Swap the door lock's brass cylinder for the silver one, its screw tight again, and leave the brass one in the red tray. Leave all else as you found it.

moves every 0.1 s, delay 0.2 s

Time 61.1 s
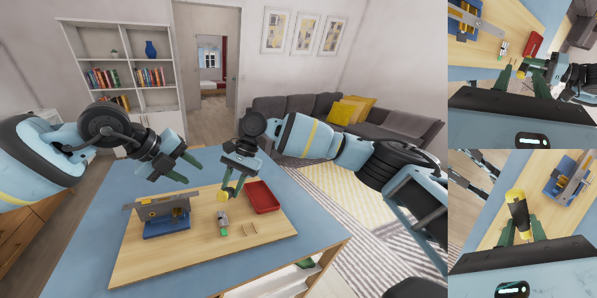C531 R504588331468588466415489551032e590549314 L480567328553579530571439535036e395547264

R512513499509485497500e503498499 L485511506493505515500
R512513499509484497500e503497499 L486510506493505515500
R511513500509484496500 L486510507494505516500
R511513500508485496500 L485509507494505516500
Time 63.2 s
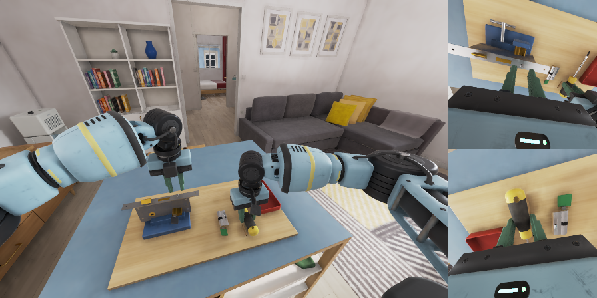C531 R520618330501600495403500475032e593555313 L463590335500600500597500525024e417542275

R499507500 L500512500
L500511500
R500500500500500500520 L500510500
L500506500
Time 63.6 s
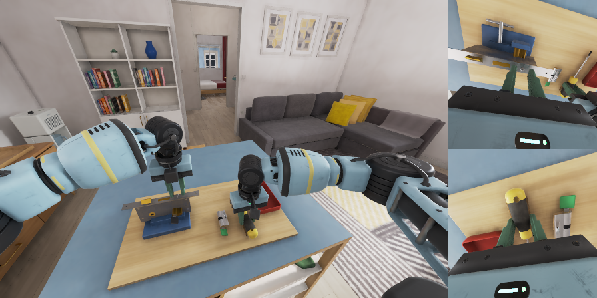C531 R520621330501600496403500475032e593556313 L463595335500600500597500524024e416544275

hold
R500500500
L500500500500500500476
hold
hold
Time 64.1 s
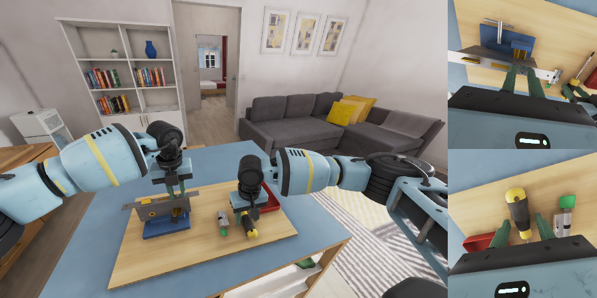C531 R520621330501600496403500475052e593556313 L463597335500600500597500524024e416546275

hold
R500499500
R500493500
R500486500
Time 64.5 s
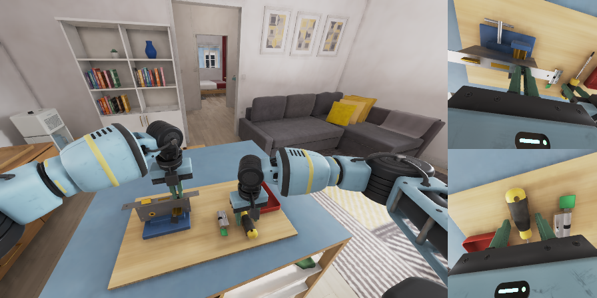C531 R520621330501600496403500475052e593556313 L463597335500600500597500524008e416546275

R500480500
R500476500
R500478500 L500499500
R500485500 L500498500
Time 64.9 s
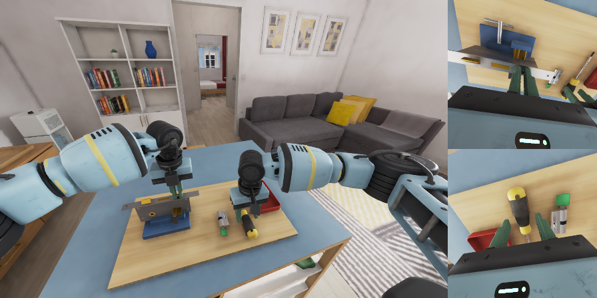C531 R520616330501600496403500475052e593554313 L463597335500600500597500524008e416546275

R500493500 L500498500
hold
hold
R500500500
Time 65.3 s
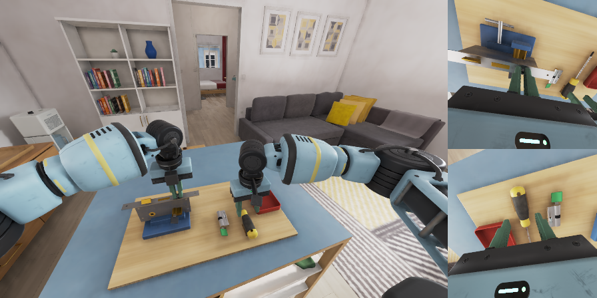C531 R520609330501600496403500475052e594551313 L463597335500600500597500524008e416545275

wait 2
L500491500
R498500500 L500482500
R491497498502500501500 L500475500
R480494496504500501500e488494504 L500473500
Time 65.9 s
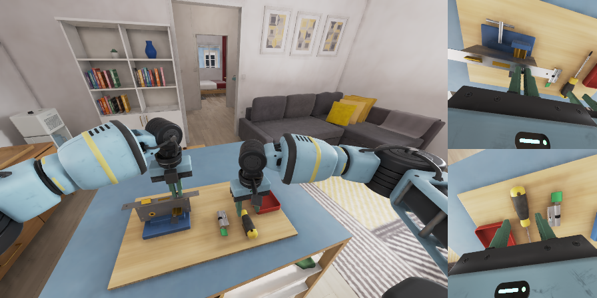C531 R520609330501600496403500475052e594551313 L463594335500600500597500524008e416545274

R467490494506500502500e477491507 L498471500
R458488492507500502500e467491509 L493474500
R453487490508500502500 L478484500
R450485490509500502500 L464492500
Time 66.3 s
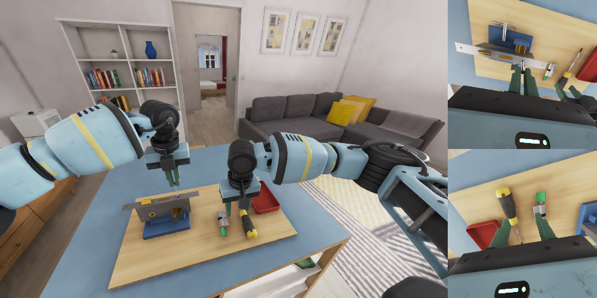C531 R509606328499600503403500475052e587550315 L462583336500600500597500524008e417539274

R449485491509500502500 L455496500
R450486493509499503500 L452497500
R452491497508499502500e455490499 L453498501
R455496501506500502500 L458499501
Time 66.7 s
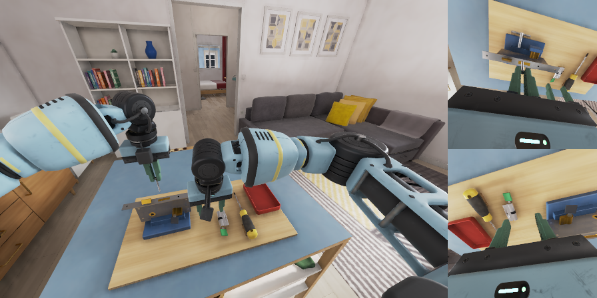C531 R490600324497599514403500475052e569546318 L449579336500600500597500524008e409537271

R459501506 L467499500
R463505510502500501500 L478499500
R472506511 L490499500
R481506509 L497500500
